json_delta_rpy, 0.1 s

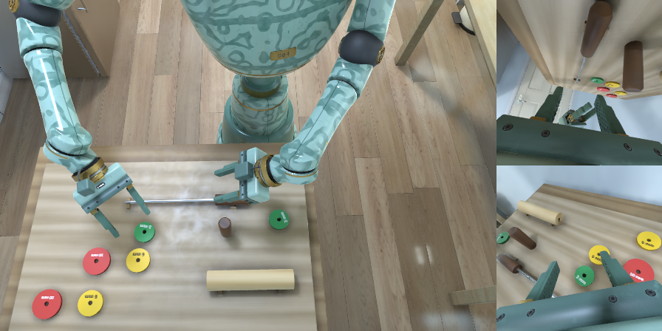R 374 -415 124, 68 31 -67, 42 -91 1, 70. L 348 -201 127, -20 -77 -61, 97 -25 0, 54. Base. Camera 650 -220 914, -39 11 -91, 26 97 0

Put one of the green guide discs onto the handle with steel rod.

{"right": {"position": {"x": 0.2, "y": -0.1, "z": -8.1}}, "left": {"position": {"x": -0.4, "y": 0.0, "z": -8.0}}}
